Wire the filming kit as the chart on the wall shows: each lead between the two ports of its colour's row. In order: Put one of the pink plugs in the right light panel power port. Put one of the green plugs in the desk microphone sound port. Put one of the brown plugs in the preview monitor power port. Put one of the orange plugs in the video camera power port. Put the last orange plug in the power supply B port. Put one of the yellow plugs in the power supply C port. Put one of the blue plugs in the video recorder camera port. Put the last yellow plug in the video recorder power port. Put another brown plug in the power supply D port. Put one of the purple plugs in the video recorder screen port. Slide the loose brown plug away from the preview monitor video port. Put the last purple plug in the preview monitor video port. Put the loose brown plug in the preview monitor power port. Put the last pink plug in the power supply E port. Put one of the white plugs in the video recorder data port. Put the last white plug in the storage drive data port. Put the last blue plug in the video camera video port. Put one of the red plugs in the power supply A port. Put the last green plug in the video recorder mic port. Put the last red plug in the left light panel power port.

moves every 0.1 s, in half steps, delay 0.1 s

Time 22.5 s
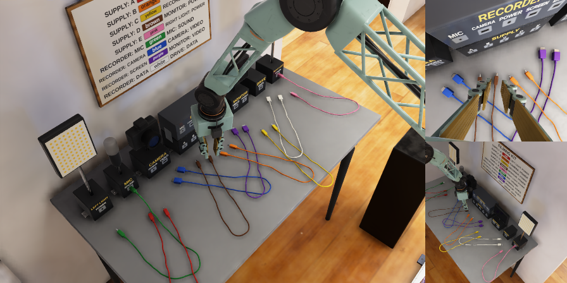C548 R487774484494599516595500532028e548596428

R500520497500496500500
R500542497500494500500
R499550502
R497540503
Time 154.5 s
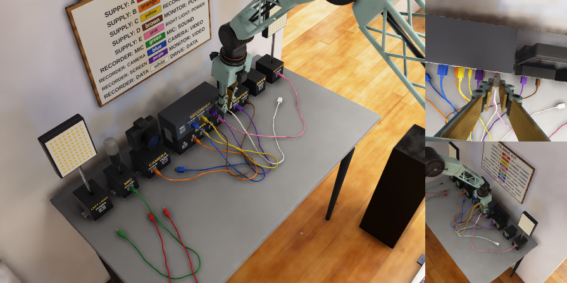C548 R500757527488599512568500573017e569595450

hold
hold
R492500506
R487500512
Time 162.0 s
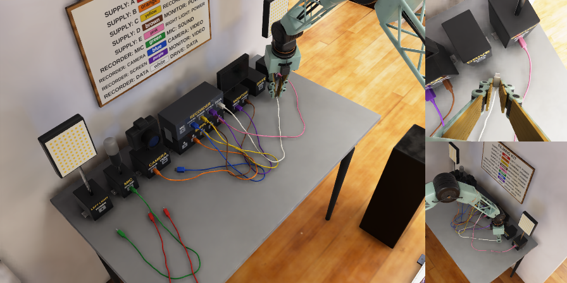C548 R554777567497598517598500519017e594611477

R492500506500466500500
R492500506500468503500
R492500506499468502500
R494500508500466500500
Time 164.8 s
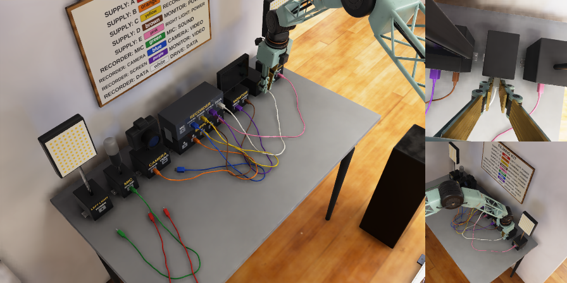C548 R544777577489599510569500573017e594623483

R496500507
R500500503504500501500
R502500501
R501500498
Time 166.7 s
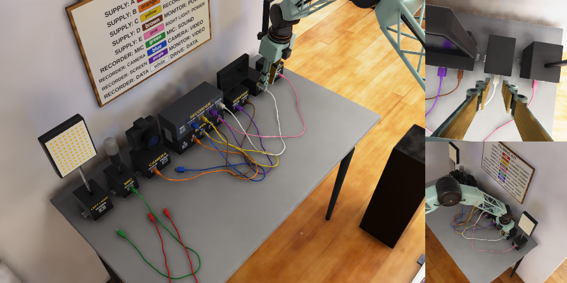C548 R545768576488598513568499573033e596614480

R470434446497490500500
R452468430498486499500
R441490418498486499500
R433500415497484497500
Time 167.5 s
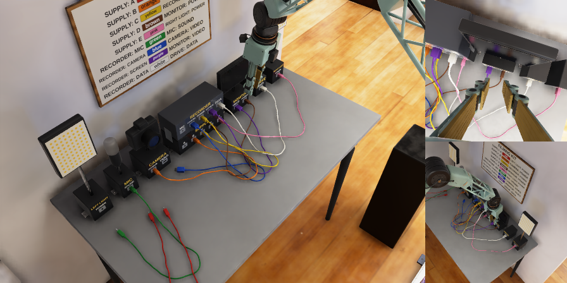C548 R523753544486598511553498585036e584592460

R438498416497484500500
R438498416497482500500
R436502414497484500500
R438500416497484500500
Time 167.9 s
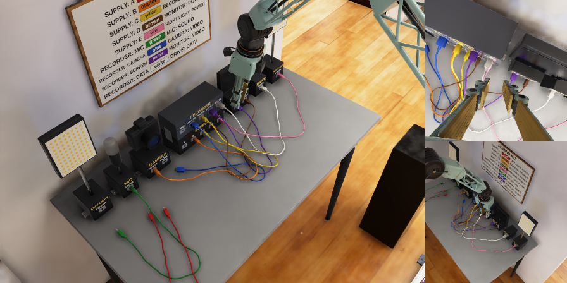C548 R510753526485598509542498591036e575588450

R436498414497484500500
R438498416496484502500
R438502416496484502500
R438500416497484500500
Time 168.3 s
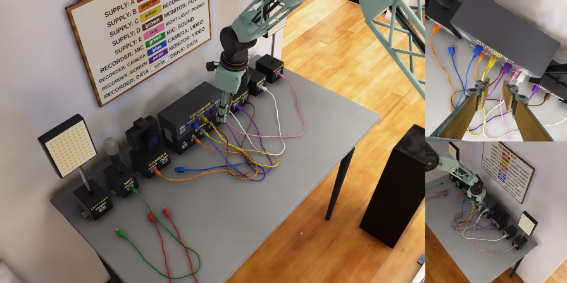C548 R497753509484599507532499595036e568586442

R436500414497484500500
R438500416497484500500
R439500417499484502500
R439500414499484502500
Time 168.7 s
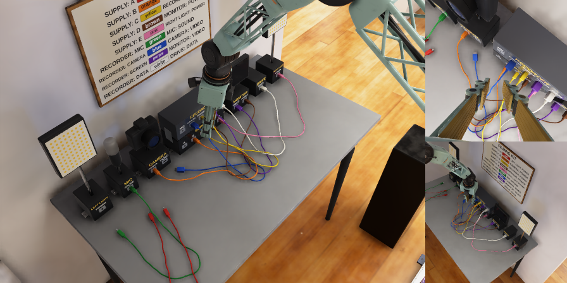C548 R483753490484599505520499598036e560586432

R439504417497484500500
R439526435497486500500
R444554458497488503500
R458576488497494503500
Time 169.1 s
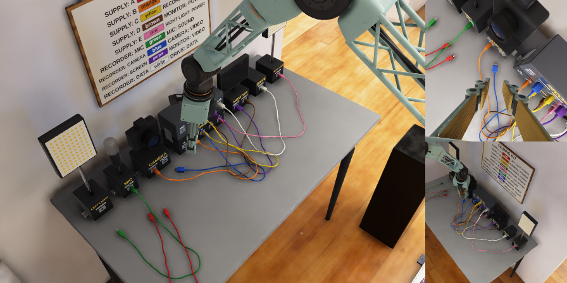C548 R470755473484599503509499600036e551587423

R472582511
R482568519
R488548514
R496520507
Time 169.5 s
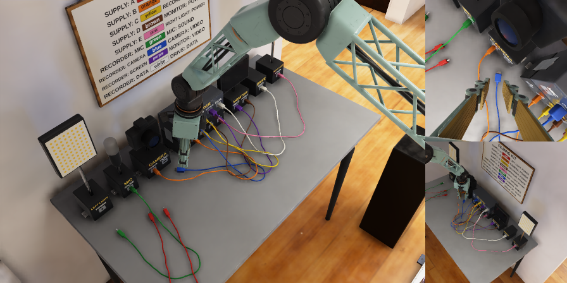C548 R462773473484599501506500600036e542603427

hold
R502500501
hold
hold
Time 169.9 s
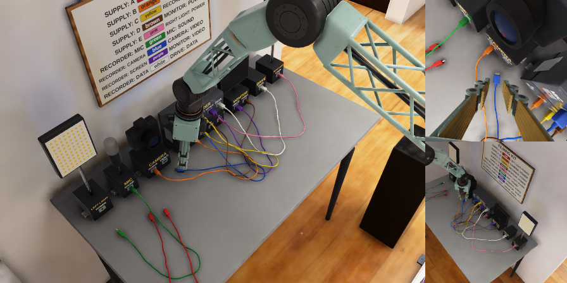C548 R462774474483599501506500600036e542604427

hold
R497522500
R493542502500498500500
R492550504
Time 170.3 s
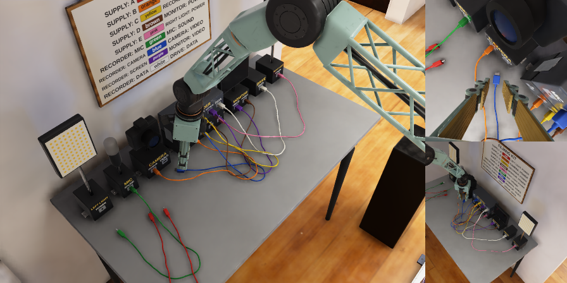C548 R462775474483598501506500600036e542605428

R493538502
R497522500
R498508499502498501500
hold
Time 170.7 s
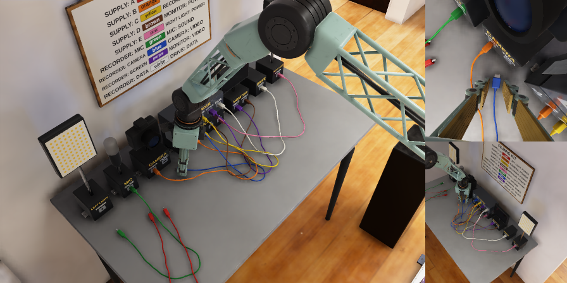C548 R460784474483599501505500600036e539612429

R500498500500500500464
hold
hold
hold
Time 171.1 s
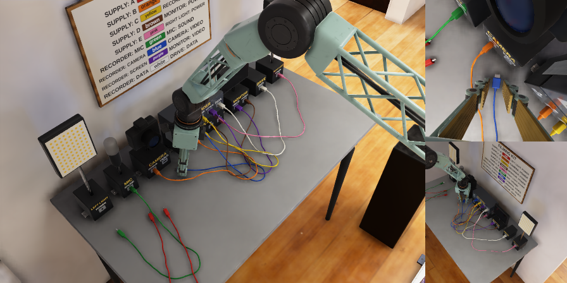C548 R461784474483599501505500600031e539612429

hold
hold
hold
hold
R496480499
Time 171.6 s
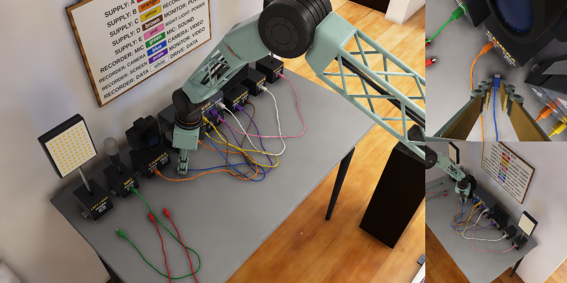C548 R461784474483599501505500600020e539612429

R493460496500504500500
R492464494500516500500
R492486494500528500500
R491498495500534500500
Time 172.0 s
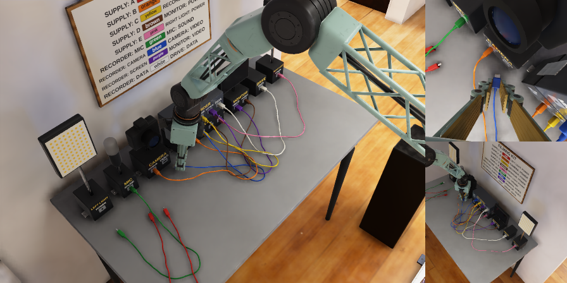C548 R459778473483598502513500599020e539607426

R491494495500536500500
R490496494501536498500
R488500492501536498500
R488500492501536498500
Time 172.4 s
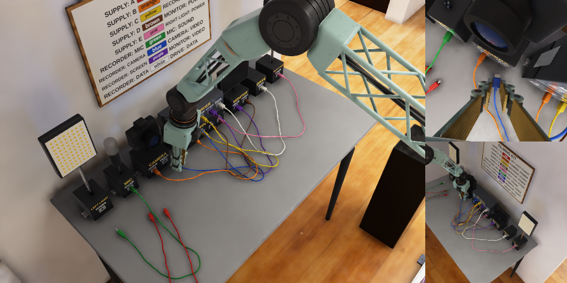C548 R457777472484598506537500593020e538607424

R488500495500536500500
R488500498500534500500
R490500499500530500500
R482500503503520500500
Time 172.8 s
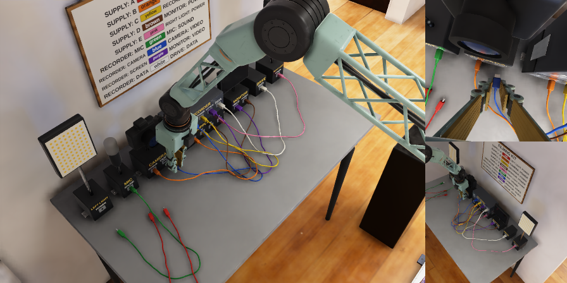C548 R455777471487599510561500579020e535608421

R477500509503508500500
R484500507
hold
R500498500500500503500
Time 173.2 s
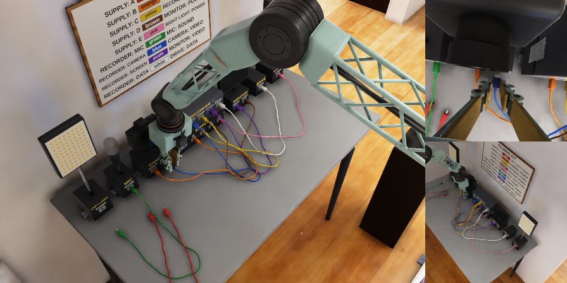C548 R451777472489599512568499573020e533611420

hold
hold
R496502505
R492502509
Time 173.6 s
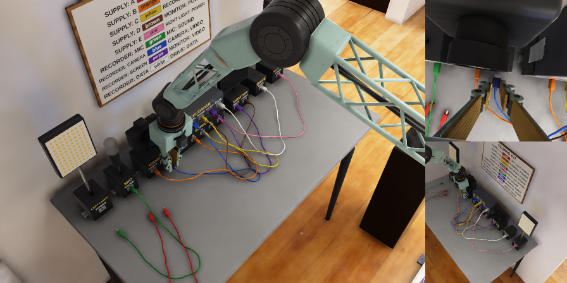C548 R451777472487598512568500573020e534610420

R491502511
R489500509
R492500506
hold
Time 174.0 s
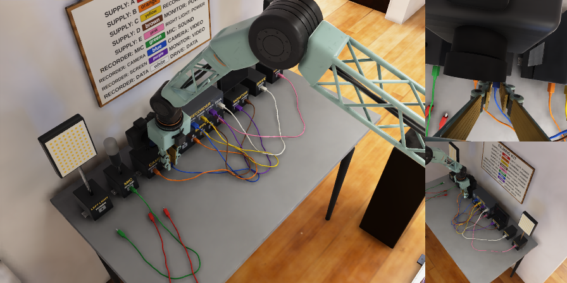C548 R449777474488599511568500573020e533612421

hold
R491500508
R485500511
R484500513
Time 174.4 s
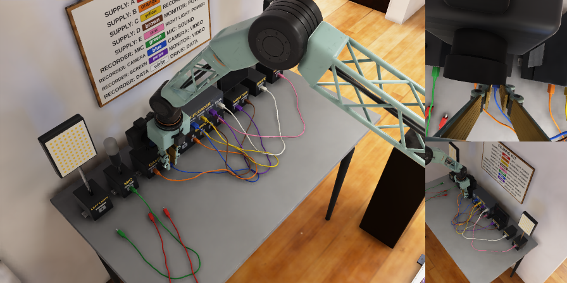C548 R449777475488599511568500573020e533613421

R484502513
hold
hold
R493502505
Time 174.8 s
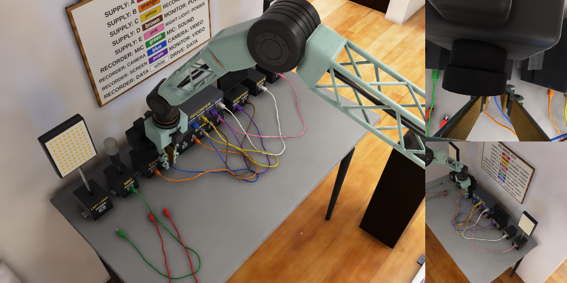C548 R448777475489599511568500573020e532614422

R497502503
R500502500
R501500498
hold
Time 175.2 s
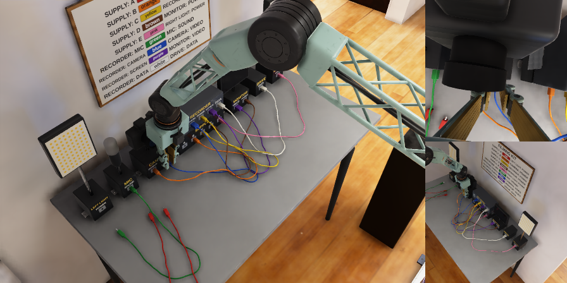C548 R448777475487598512568500573020e533613421

hold
R501500498500502500516
hold
hold
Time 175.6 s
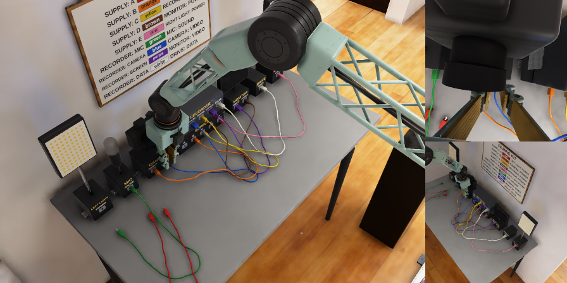C548 R448777475487598512568500573020e533613421

R500500500
hold
hold
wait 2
R512486486
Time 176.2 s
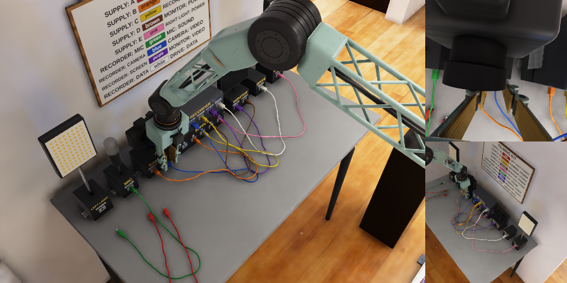C548 R448777475488599512569500573036e533613421

R522474468500500500492
R521472442500506500500
R513484417498514499500
R505496402500518497500
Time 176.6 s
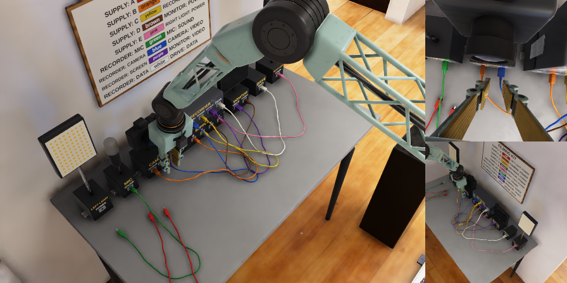C548 R452773466487598512571500570029e534606417

R499500399500518497500
R495506398500518497500
R497506398498518499500
R498506401498518499500
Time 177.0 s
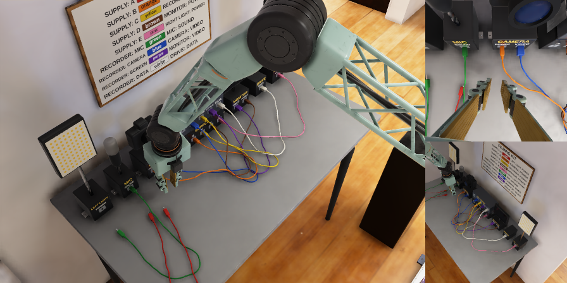C548 R451773443489598515580500560028e531600403

R497506411497516497500
R496504431497512497500
R498502453498508499500
R500502479
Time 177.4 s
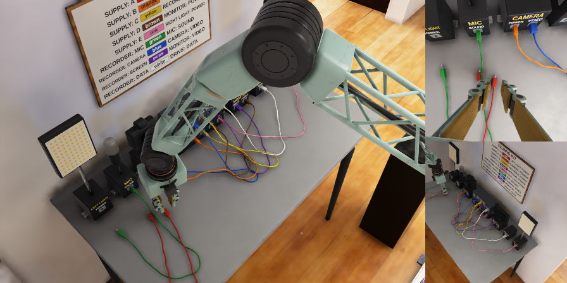C548 R451774426491598516586500550028e527598390

hold
hold
R500500500
hold
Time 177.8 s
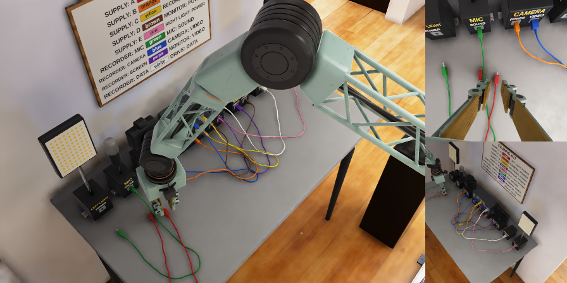C548 R451774424491598516587500550028e527598389

R499512502
R499532504
R499546507500498500500
R499546507500496500500
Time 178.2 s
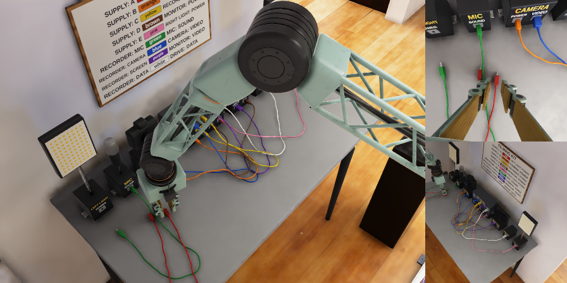C548 R451779425492599515587500550028e526600389

R498530506
R500514503
hold
hold
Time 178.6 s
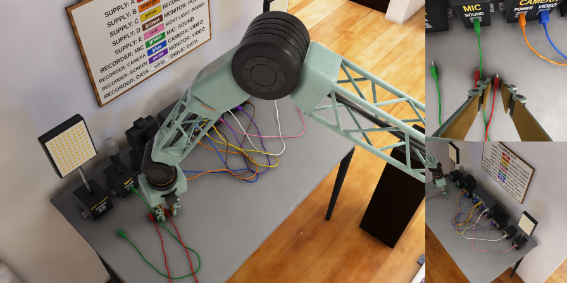C548 R451784426492599515586499551028e523605391

R500500500500500500472
hold
hold
hold
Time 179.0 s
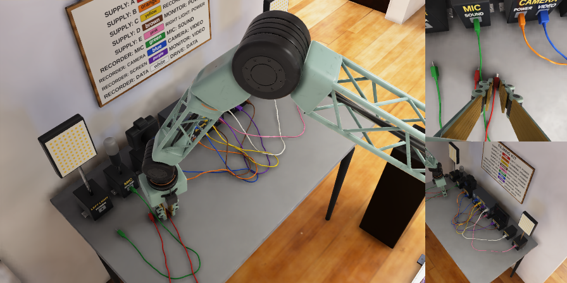C548 R451784426492599515586499551012e523605391

hold
hold
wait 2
R499476502
R502454510500498500500
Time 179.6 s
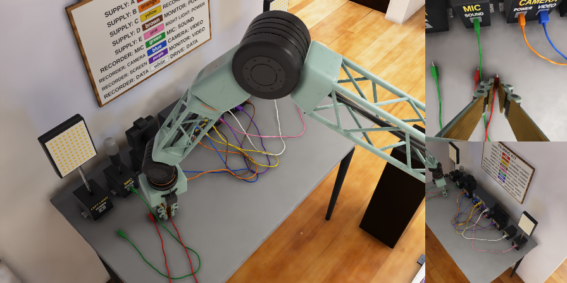C548 R451784426492599515586500551012e523605391

R513448537503494497500
R523462569504492493500
R530478591506490490500
R532490598508488491500
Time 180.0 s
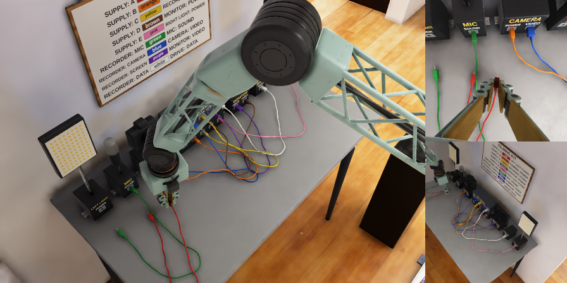C548 R453775434493598517584497555012e528599394

R532498601509488489500
R532496601511488491500
R531496600511488491500
R532496601511488491500
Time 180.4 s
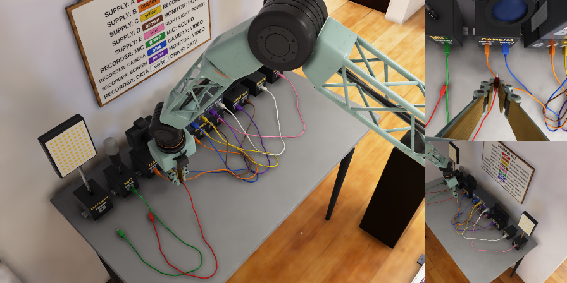C548 R461773458498598521577488563012e533601409

R532496601512488489500
R529496598513488490500
R523504588512488492500
R513516571508490494500
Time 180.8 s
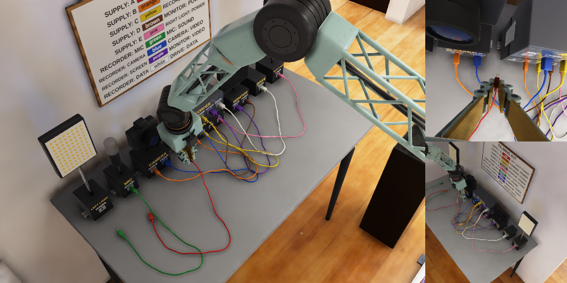C548 R468772480503596526569479569012e536605419

R498526548
R489528528506498500500
R492520512
hold
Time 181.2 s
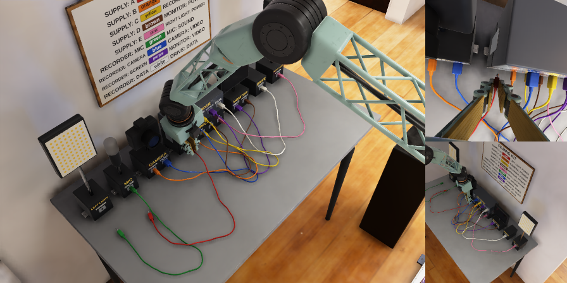C548 R468777489505596528566476571012e535611423

hold
hold
R498502499
hold
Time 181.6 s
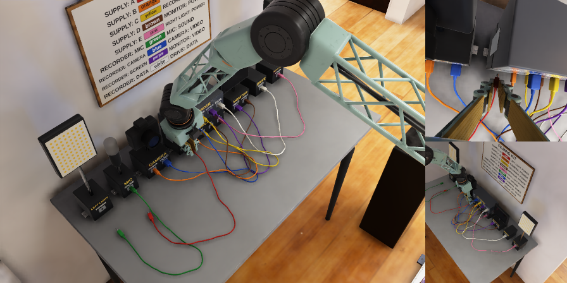C548 R468777490504595530566475571012e534611422

hold
R497500500
hold
hold
hold
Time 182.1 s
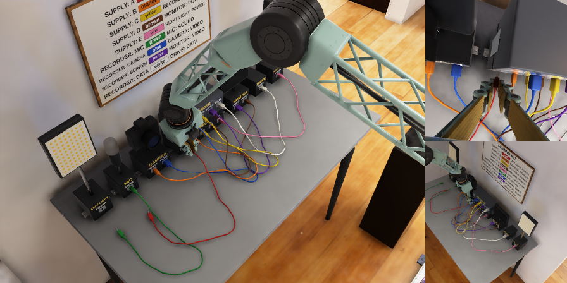C548 R467777490504595529566475571012e534612422

R497502503
R494502508
R491500511
R489500509
R492500506
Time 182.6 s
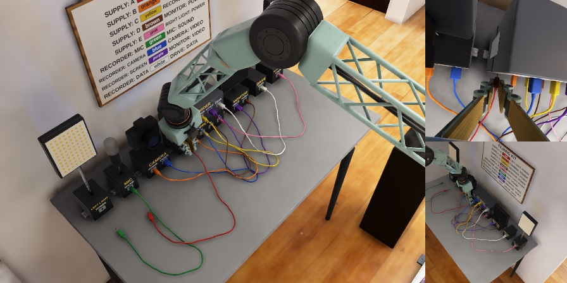C548 R466778491504596529566475571012e534613423

hold
hold
R491502508
R486502514
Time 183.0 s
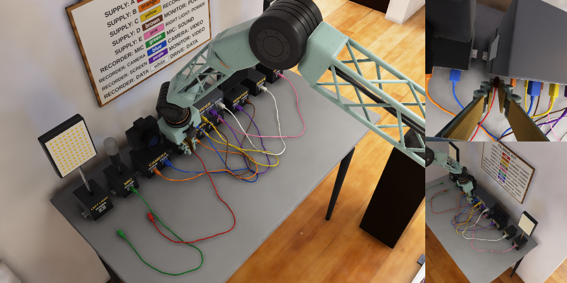C548 R466778492505595529566475570012e533614423

R484502515
R486502514
R489502509
hold
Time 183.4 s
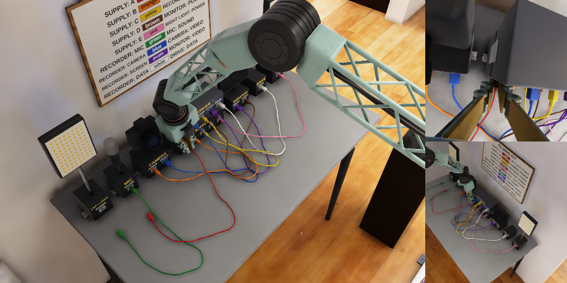C548 R465777493506596528566475571012e533616424

R492502506
R496502502
R499502502
R500502500
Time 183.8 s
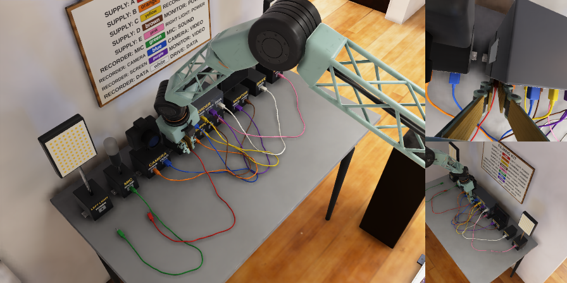C548 R465778493505595529566475571012e533615423

R500500500
hold
hold
hold
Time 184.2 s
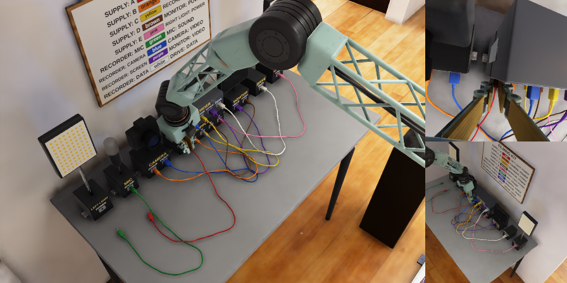C548 R465778493504595530566475571012e533614423

R500500500498500499516
hold
hold
R500500500
